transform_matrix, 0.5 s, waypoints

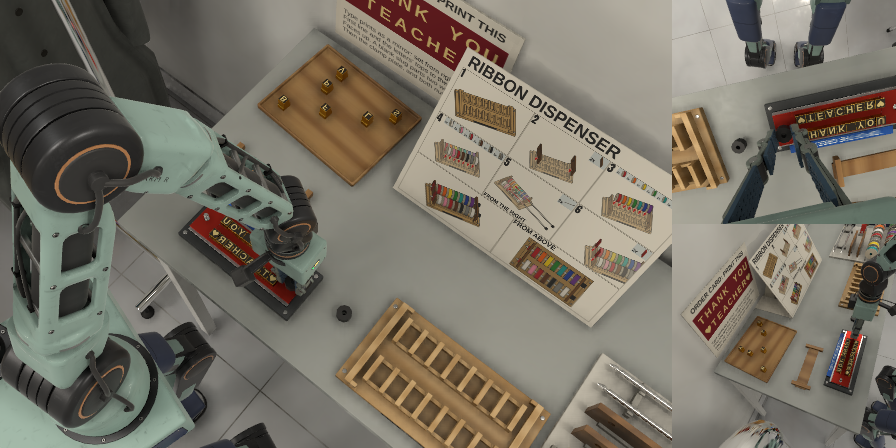R 348 9 64, 1 0 -100, -31 95 0, 25. Camera 171 -299 1129, 25 30 -92, 81 -59 3
matrix: -0.951 -0.309 0.009 0.348 -0.309 0.951 0.001 0.009 -0.008 -0.002 -1.000 0.064; gripper: 0.025

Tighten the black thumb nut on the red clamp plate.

matrix: -0.667 0.745 0.004 0.347 0.745 0.667 -0.003 0.007 -0.005 0.001 -1.000 0.064; gripper: 0.014
